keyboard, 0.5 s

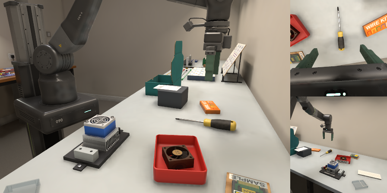R 210 104 587, 0 100 0, 47 0 89, 110. Camera 1089, 0 29 96, 100 1 0

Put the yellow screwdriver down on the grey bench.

esc
